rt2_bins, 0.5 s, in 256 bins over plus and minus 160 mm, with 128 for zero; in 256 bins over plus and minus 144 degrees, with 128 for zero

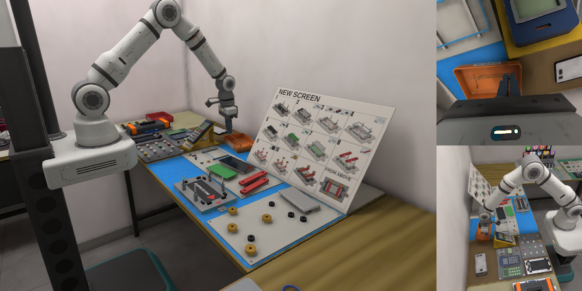R 625 -29 883, 7 -1 -100, 19 98 0, 3. Base. Camera -90 -1068 1305, 49 79 -37, 84 -54 -3

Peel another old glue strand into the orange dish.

0 129 128 115 128 128 128 255 128 128 128
